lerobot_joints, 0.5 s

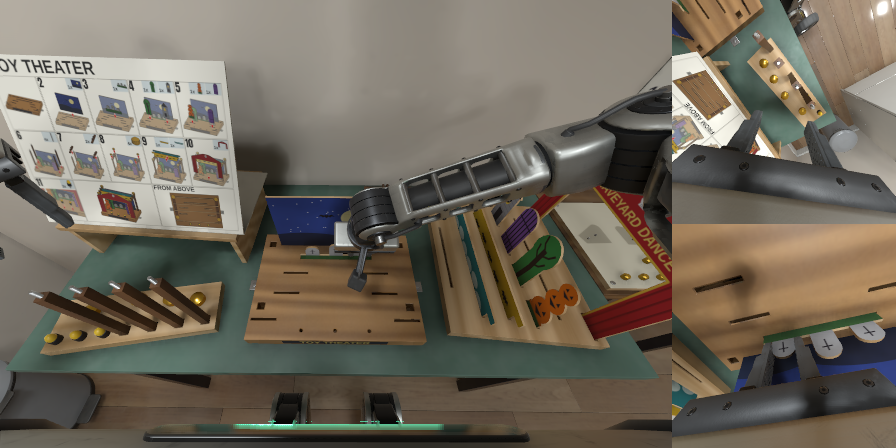R joints 85 22 -115 111 -124 69 -79, 401 -52 64, 30 0 -95, 0 100 0, 29. L joints 119 93 -100 127 -80 105 -99, 290 374 283, 0 0 -100, -71 71 0, 60. Torso joints 419. Base. Head 0 52. Camera 115 0 525, 61 0 -79, 0 -100 0
{"right_j1.pos": 85.2, "right_j2.pos": 21.7, "right_j3.pos": -115.2, "right_j4.pos": 110.6, "right_j5.pos": -123.7, "right_j6.pos": 68.5, "right_j7.pos": -79.4, "right_grip.pos": 26, "left_j1.pos": 118.5, "left_j2.pos": 93.1, "left_j3.pos": -100.1, "left_j4.pos": 127.5, "left_j5.pos": -79.8, "left_j6.pos": 105.5, "left_j7.pos": -99.0, "left_grip.pos": 54, "t1.pos": 419.4, "forward.pos": 0.0, "left.pos": 0.0, "turn_left.pos": 0.0, "pan.pos": 0.1, "tilt.pos": 52.1}

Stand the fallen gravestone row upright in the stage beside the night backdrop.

{"right_j1.pos": 84.9, "right_j2.pos": 21.7, "right_j3.pos": -115.4, "right_j4.pos": 110.4, "right_j5.pos": -124.1, "right_j6.pos": 68.3, "right_j7.pos": -79.4, "right_grip.pos": 40, "left_j1.pos": 118.5, "left_j2.pos": 93.1, "left_j3.pos": -100.1, "left_j4.pos": 127.5, "left_j5.pos": -79.8, "left_j6.pos": 105.5, "left_j7.pos": -99.0, "left_grip.pos": 54, "t1.pos": 419.4, "forward.pos": 0.0, "left.pos": 0.1, "turn_left.pos": 0.0, "pan.pos": 0.0, "tilt.pos": 52.0}
